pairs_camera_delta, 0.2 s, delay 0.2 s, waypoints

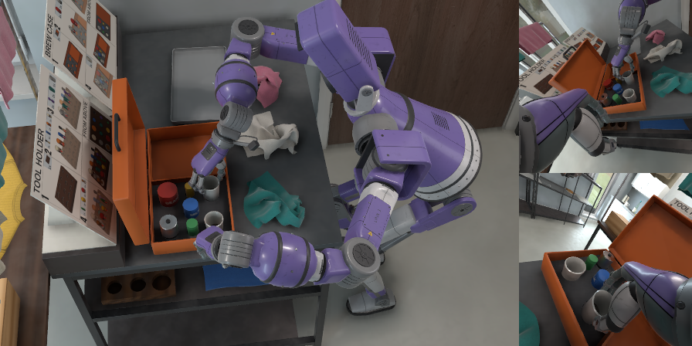R -137 28 2006, -1 58 82, -80 49 -36, 45, tips 15 16 124, 24 76 125, 7 76 126, -10 42 56. L -96 201 1736, 2 59 81, 60 64 -48, 32, tips 15 -23 124, 21 -70 126, 4 -70 125, -12 -70 122. Base. Camera 2507, -2 -58 -81

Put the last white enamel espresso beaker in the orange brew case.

R: position x=+1 y=+6 z=+8 grip=-14 thumb thumb_x=+1 thumb_y=+13 thumb_z=-2 index index_x=-1 index_y=-6 index_z=-1 middle middle_x=+0 middle_y=-6 middle_z=-1 ring ring_x=+0 ring_y=+0 ring_z=+0 | L: position x=+1 y=+0 z=+0 grip=-1 thumb thumb_x=+0 thumb_y=+1 thumb_z=+0 middle middle_x=+0 middle_y=+0 middle_z=+0 ring ring_x=+0 ring_y=-1 ring_z=+0 | base forward=+0 left=+0 turn_left=+0.0
